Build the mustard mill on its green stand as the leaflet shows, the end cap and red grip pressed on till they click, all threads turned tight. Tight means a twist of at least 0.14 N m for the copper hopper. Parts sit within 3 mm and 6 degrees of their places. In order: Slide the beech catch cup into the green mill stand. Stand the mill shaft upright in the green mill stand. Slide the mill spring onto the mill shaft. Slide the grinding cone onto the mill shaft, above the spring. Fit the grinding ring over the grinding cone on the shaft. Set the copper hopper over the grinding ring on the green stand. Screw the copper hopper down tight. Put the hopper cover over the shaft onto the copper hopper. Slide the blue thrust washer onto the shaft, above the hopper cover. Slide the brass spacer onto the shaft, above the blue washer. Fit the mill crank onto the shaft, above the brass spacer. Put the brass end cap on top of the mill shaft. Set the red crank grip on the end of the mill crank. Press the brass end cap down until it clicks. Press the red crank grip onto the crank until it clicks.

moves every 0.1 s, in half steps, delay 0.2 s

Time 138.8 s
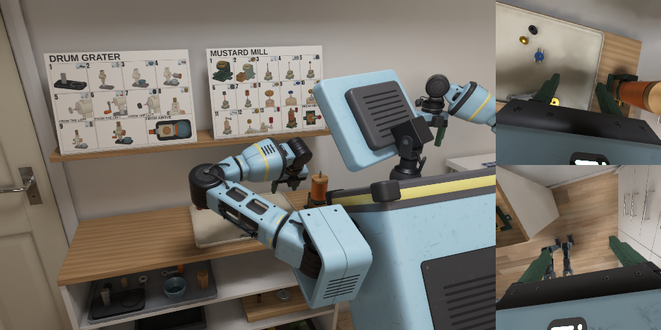C524 R659603517501600500596499526110e717582480 L532640506488587547597500525068e473600439

L414558517e472528451
L417554512e477526455
L435542506
L458526503
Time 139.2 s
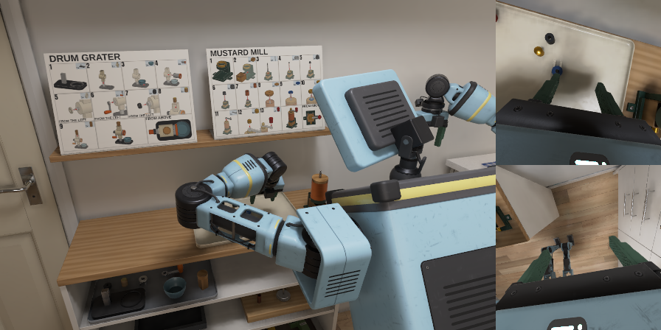C524 R659603517501600500596499526110e717582480 L512653511488587548597500526068e466608428

L480512500
L494502501
hold
hold
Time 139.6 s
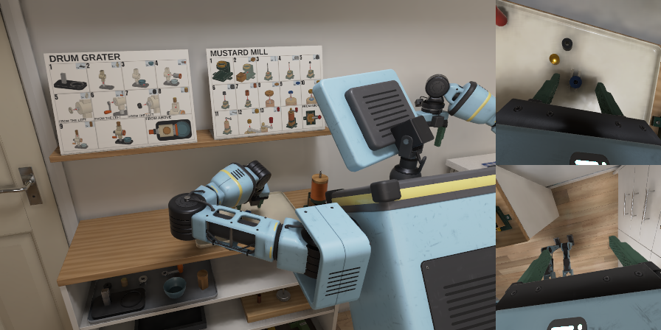C524 R659603517501600500596499526110e717582480 L502660511488587548597500526068e463611423

L500500500
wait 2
L498510503500500500471
L492518507
L494522508
L496522505
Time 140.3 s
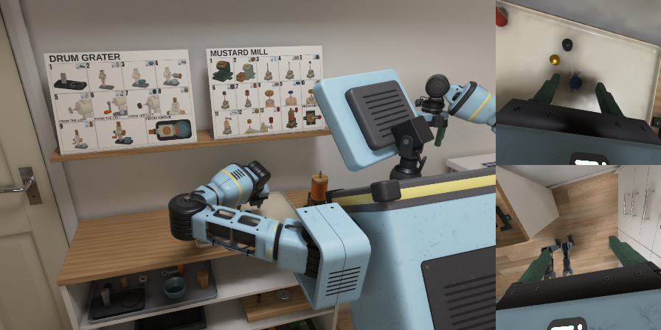C524 R659603517501600500596499526110e717582480 L502661512487587548597500526066e463612423

hold
L500504500
L500500500
hold
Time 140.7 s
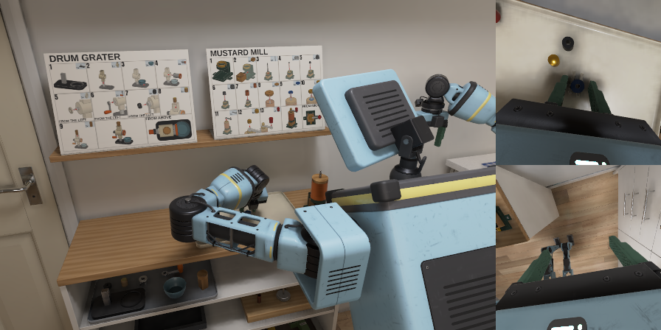C524 R659603517501600500596499526110e717582480 L501665513487587548597500526039e463613423

L500500500500500500480
hold
hold
hold
hold
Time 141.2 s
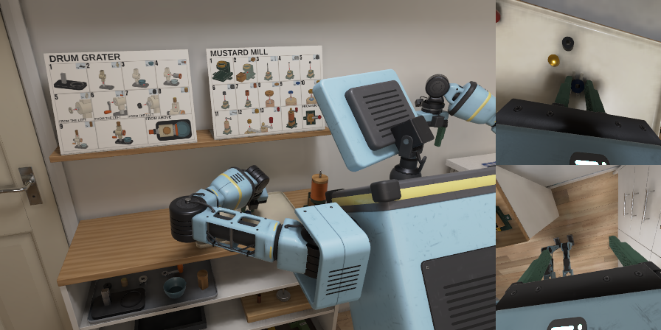C524 R659603517501600500596499526110e717582480 L501665513487587548597500526025e463613423

L500500500500500500494
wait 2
L500488500
L506476499
L524468498
L546464500
L568454497
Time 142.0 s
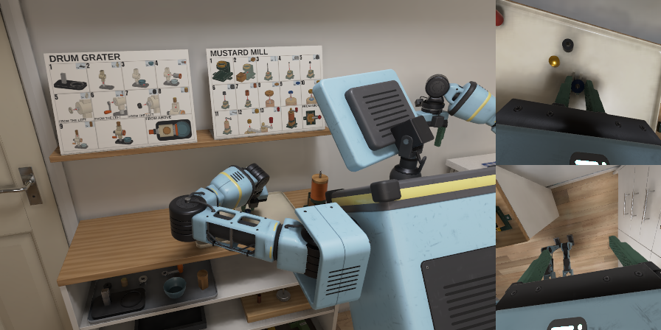C524 R659603517501600500596499526110e717582480 L501662513487587548597500526025e463613423

L584446489e523466545
L588440484
L587438481500500500500
L587438481
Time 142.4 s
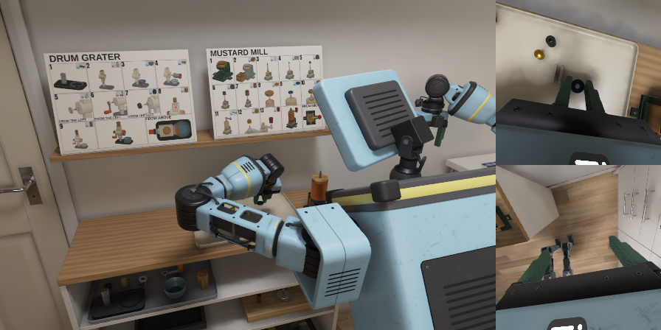C524 R659603517501600500596499526110e717582480 L515652512487587548597500526025e467608431

L589440482
L589442482500500500500e550452550
L589442485e556446548
L592442492
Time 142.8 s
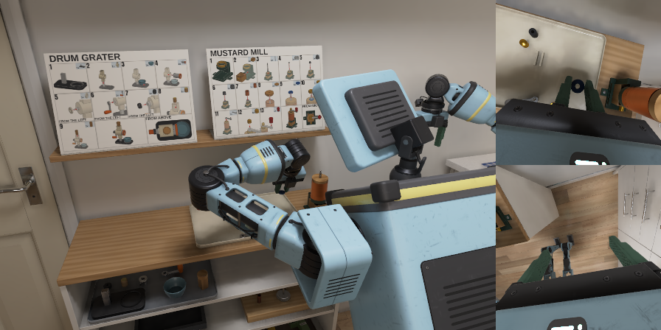C524 R659603517501600500596499526110e717582480 L535639507487587548597500526025e475599442

L593446500
L591454512494500498500
L589462522490500497500
L567474528498500499500
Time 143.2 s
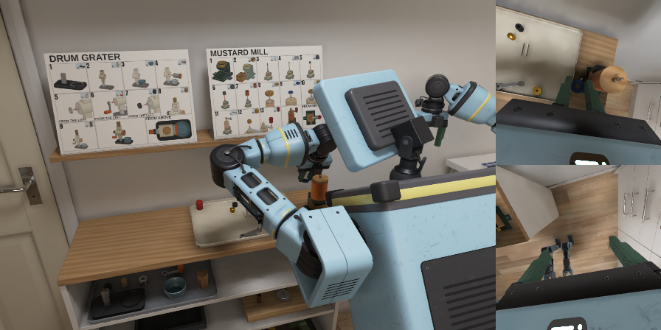C524 R659603517501600500596499526110e717582480 L555626505487587548597500526025e490588453

L542484527509500502500
L518492516
L505498504503502500500
hold
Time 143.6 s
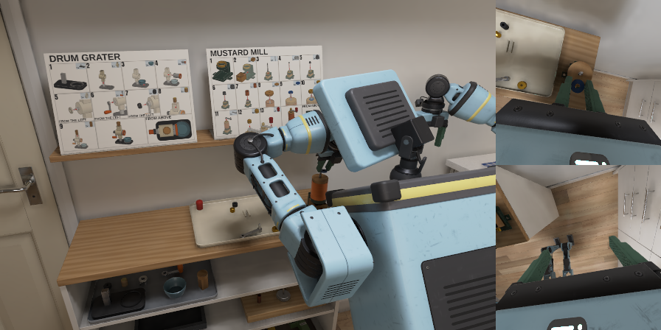C524 R659603517501600500596499526110e717582480 L570620510487588547596500526025e504584461

hold
hold
L494506518
L487512533e496508502
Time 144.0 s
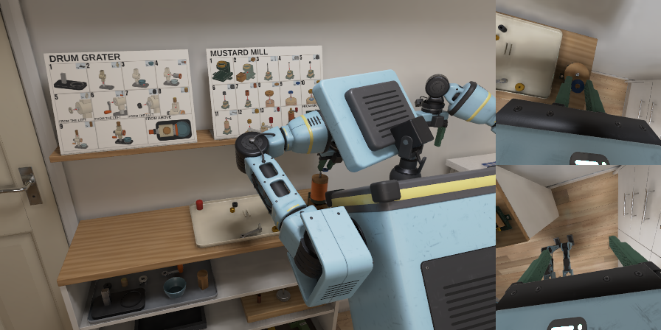C524 R659603517501600500596499526110e717582480 L571619511488587548597500525025e505584461

L488520529e496508502
L494526518
L498528509
L499536502500502500500
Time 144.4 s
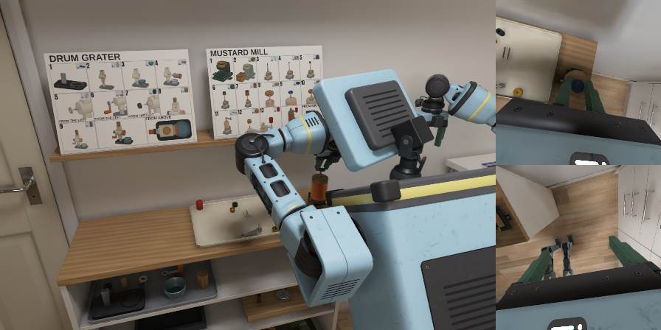C524 R659603517501600500596499526110e717582480 L569622516488587548597500525025e504585462

L497542500
L499538502
L499534502
hold
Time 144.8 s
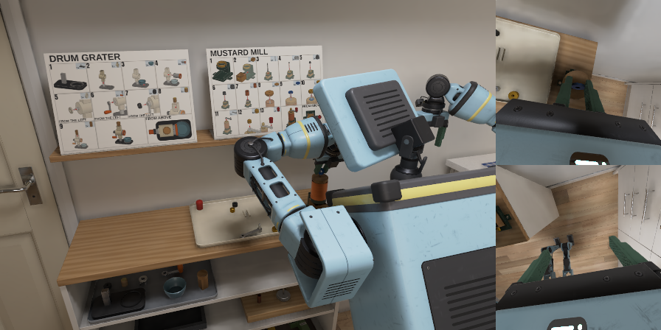C524 R659603517501600500596499526110e717582480 L569626516488586550597499525023e503588462

hold
L499502502
L499484502
L501466498
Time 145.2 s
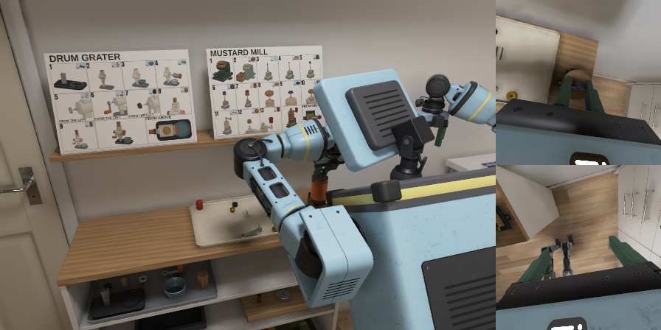C524 R659603517501600500596499526110e717582480 L569628516488586550597499525024e503589462

L503458490
L507470475
L510486467
L507496478
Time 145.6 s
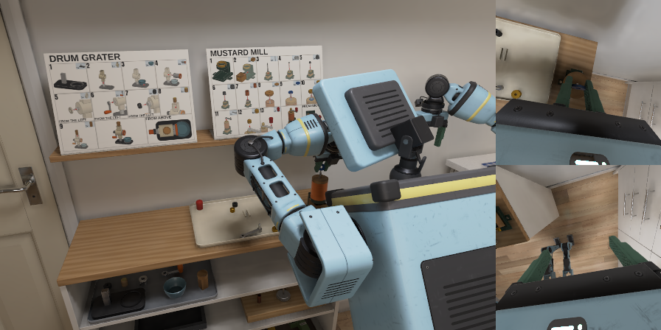C524 R659603517501600500596499526110e717582480 L569622516488587548597500525023e504586462

hold
hold
hold
hold
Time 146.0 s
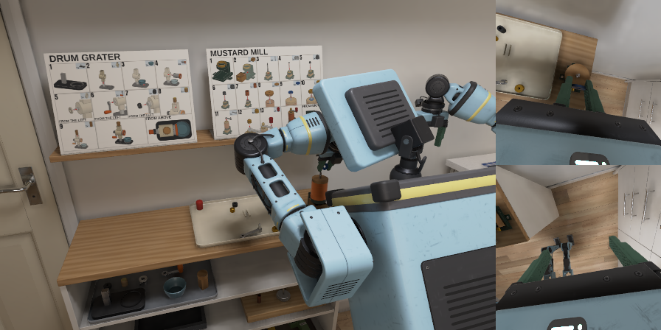C524 R659603517501600500596499526110e717582480 L570620511488587548597500525023e504584461

L495500494496500499500
L485504486491500498500e487496490
L465522473484500495500
L446544462476500492500
L431566465473500492500
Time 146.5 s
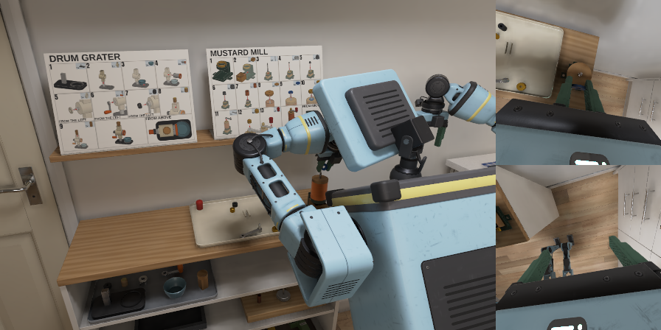C524 R659603517501600500596499526110e717582480 L569621510489588545597500525023e503584460

L425576476474500495500
L429584491476500495500
L435588503479500494500e455554476
Re499500502 L439592511476500495500e469550481
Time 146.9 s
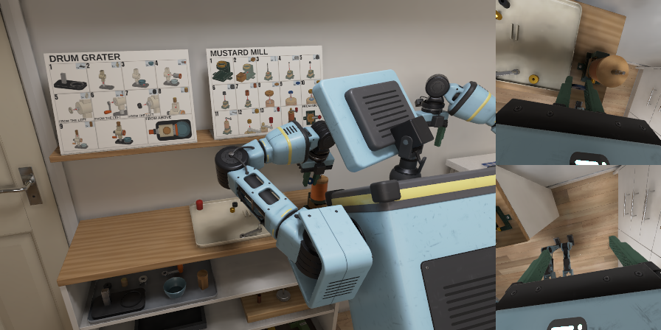C524 R659603517501600500596499526110e717582480 L555633503494596528597499525023e489594455

L443592509474500495500e479552489
L450582502475500493500e481546488
L458564498481500495500
L474548498490500497500
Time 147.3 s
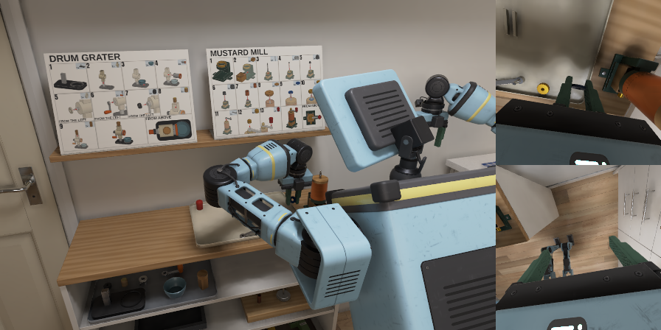C524 R659603517501600500596499526110e717583480 L541654504498599510597500525023e482606451

L488536499496500499500
L499526502
L503524500
L501514498
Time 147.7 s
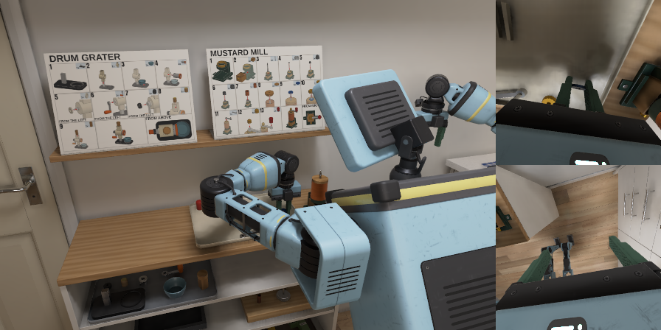C524 R659603517501600500596499526110e717582480 L535665504501600500597499525023e479612449

hold
hold
L500504500
L500500500
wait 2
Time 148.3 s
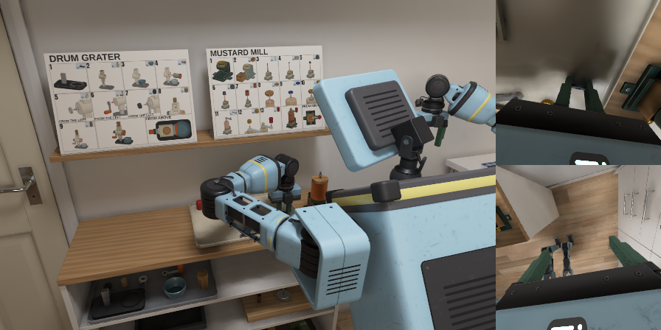C524 R659603517501600500596499526110e717582480 L535668504501600500597499525023e479613449

L500500500500500500516
hold
hold
hold
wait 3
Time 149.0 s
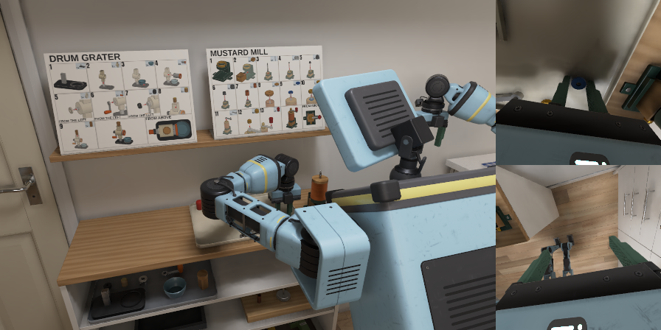C524 R659603517501600500596499526110e717582480 L535668504501600500597499525038e479613449

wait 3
L499494502515500504500
L498486506531498509500
L497480508547498514500
L497476510558498517500
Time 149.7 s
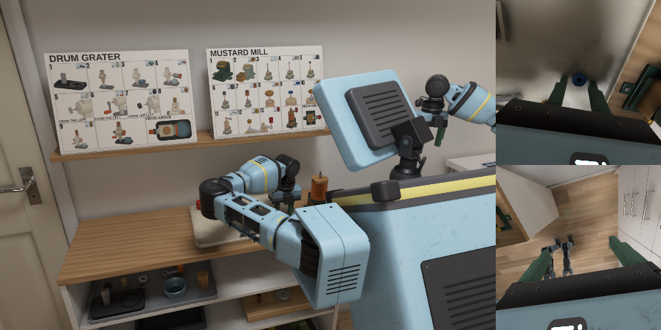C524 R659603517501600500596499526110e717582480 L535667504498600508597499525039e479613449

L498478509552500514500e483490477
L501482506536500510500
L500490503519500505500
hold
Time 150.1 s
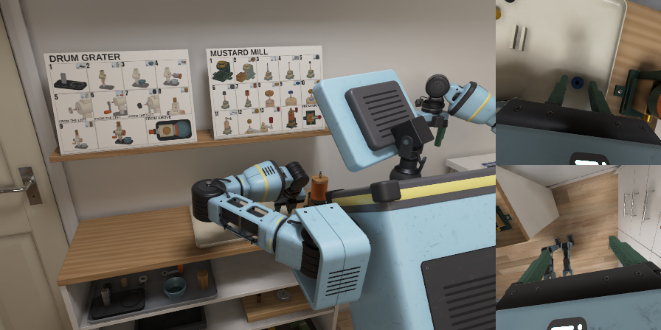C524 R659603517501600500596499526110e717582480 L534662506488589544597500526039e474611443

hold
hold
L500500500
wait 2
L499510502
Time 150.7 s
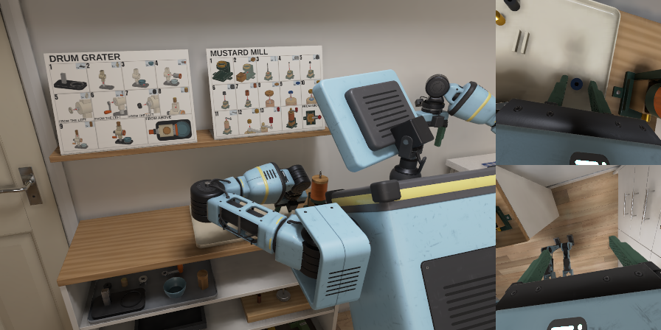C524 R659603517501600500596499526110e717582480 L534661506487586549597500526039e474611442

L499522504
L499526504
L498522503
L499514502
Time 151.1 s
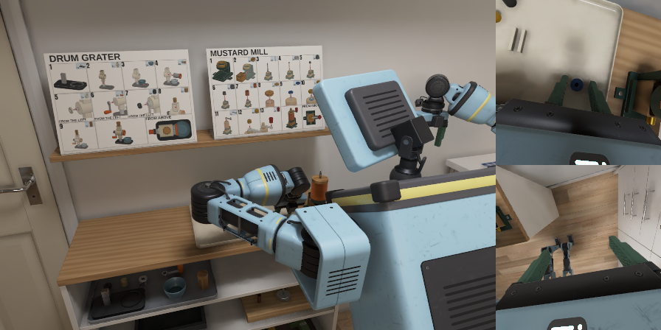C524 R659603517501600500596499526110e717582480 L534664507487586549597500526039e474612442

hold
hold
L500502500499500502480
hold
hold
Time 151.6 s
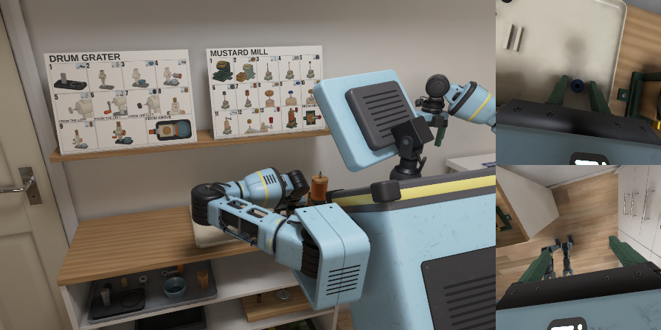C524 R659603517501600500596499526110e717582480 L534666507487586549597500526039e474614442

hold
hold
L499502502500500500496
hold
hold
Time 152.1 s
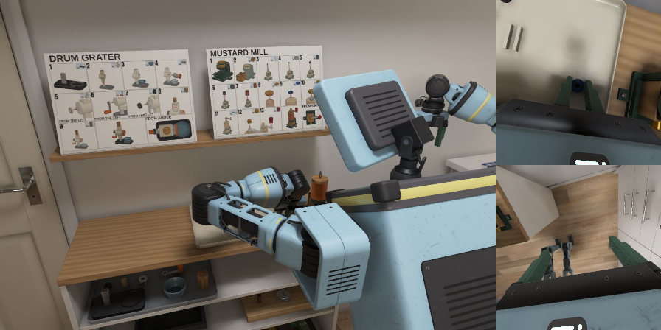C524 R659603517501600500596499526110e717582480 L534666507487587548597500526023e474614443

L500490500
L502476501
L515458504
L530446503
L546428495
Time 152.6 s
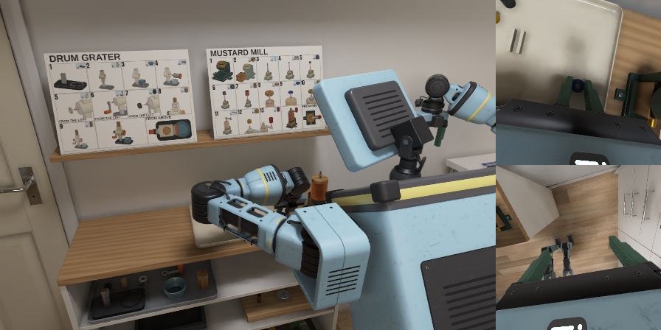C524 R659603517501600500596499526110e717582480 L535663507487587548597500526023e474613443

Re499500502 L557418485e536448532
L564414479498498499500e542442534
L569416475e546446535
L573420480494500498500e555448537
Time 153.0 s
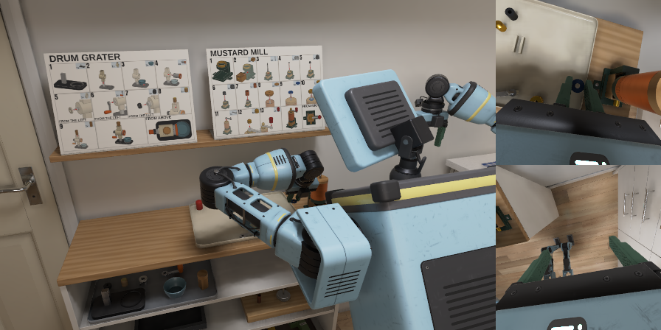C524 R659603517501600500596499526110e717582480 L545646505487586548597500526023e480604449

L572422492490500497500e563446536
L569428515e567450534
L565434537500500500500
L546452542507500500500
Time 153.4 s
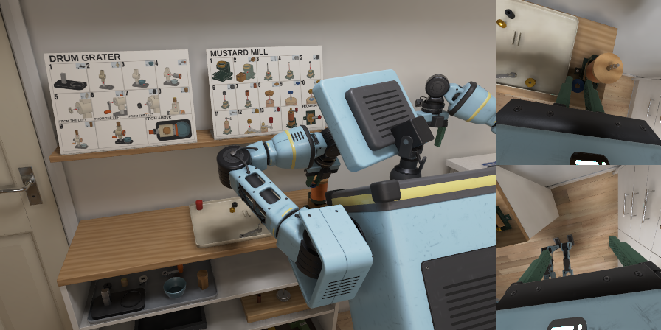C524 R659603517501600500596499526110e717583480 L561629502488589544597500526023e492592457

L526472535512500501500
L509486522
L502496507
hold
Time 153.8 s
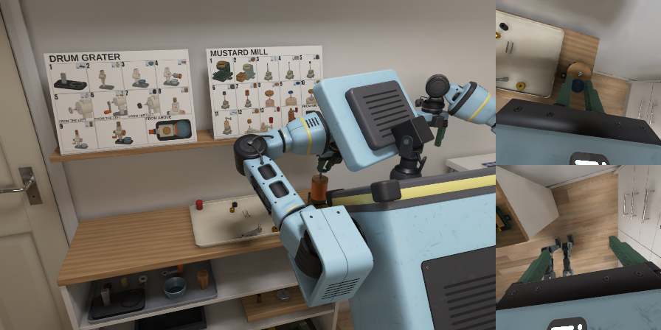C524 R659603517501600500596499526110e717582480 L570620510487587548596500526023e504586462

hold
hold
L496502512500502500500
L495504524
L495506526
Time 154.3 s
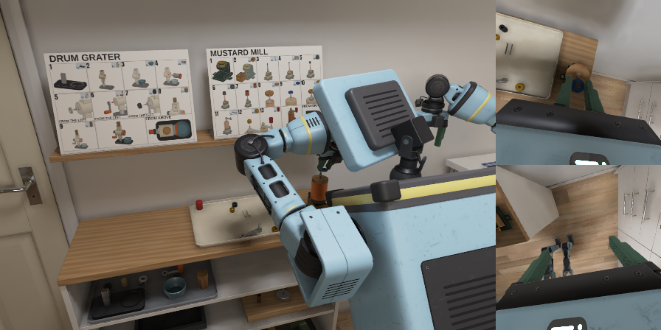C524 R659603517501600500596499526110e717582480 L570619511487587548596500526023e504585462

L493506525
L496506515
L499510504
L500516500
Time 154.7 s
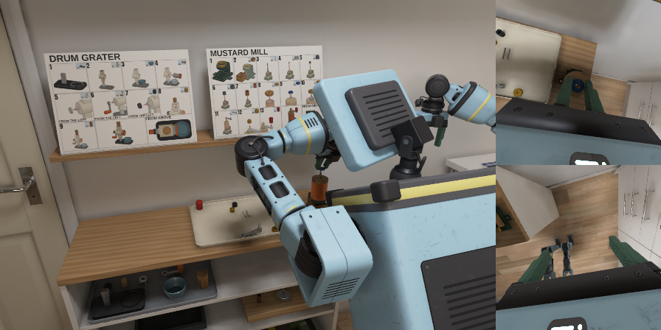C524 R659603517501600500596499526110e717582480 L569621516488587548597500525023e504587463

L500524500
L500528500
L500526500
L500524500
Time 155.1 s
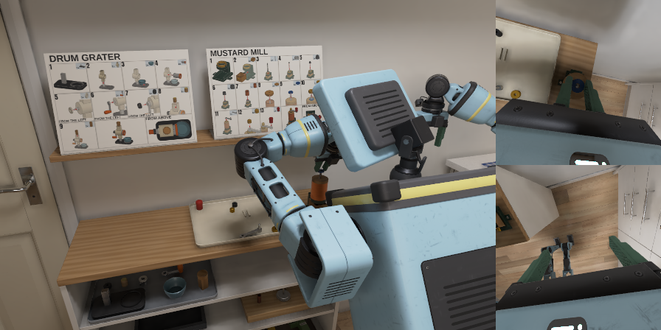C524 R659603517501600500596499526110e717582480 L569624517488587549597500525023e504589463

L500524500
L500516500
hold
hold
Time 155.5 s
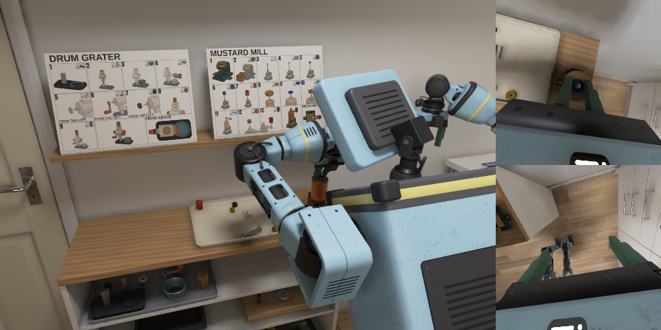C524 R659603517501600500596499526110e717582480 L569630516488587548597500526023e503592464

L500502500500502500521
hold
hold
hold
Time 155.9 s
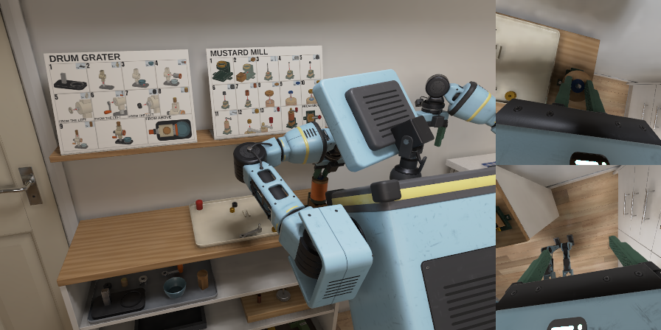C524 R659603517501600500596499526110e717582480 L569630516488586549597500525032e503592464

hold
hold
L504490491
L507480478
L505480471498500499500e497478490
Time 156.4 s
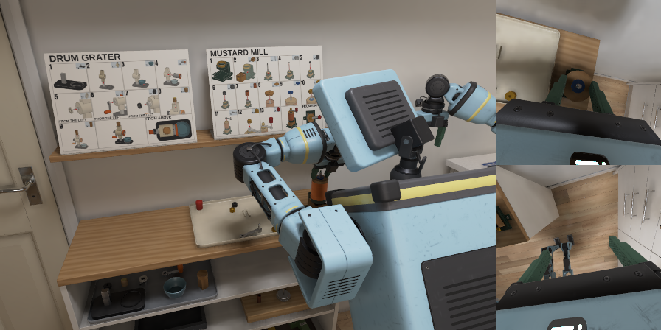C524 R659603517501600500596499526110e717582480 L569630516488586549597500525044e503592464

L497490465494498498500e489486489
L479506449491500498500
L460524434490500497500
L440540437490500497500
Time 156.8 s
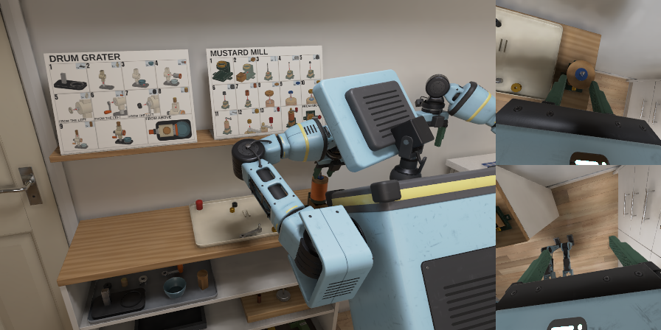C524 R659603517501600500596499526110e717583480 L569627509489588547597499525044e502589462

L426552449491500498500
L420562464494500498500
L419568474496500499500
L421570475e433544436
